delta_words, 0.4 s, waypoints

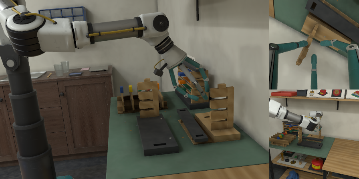R 212 263 849, 57 82 4, -7 0 100, 38, tips 0 -26 199, 22 12 199, -22 12 199. Base. Camera 1215, -2 26 97, 100 8 0

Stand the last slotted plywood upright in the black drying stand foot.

R right 43 down 45 near 7 tipaway 0 open 1i501499500m500500500 B500500500
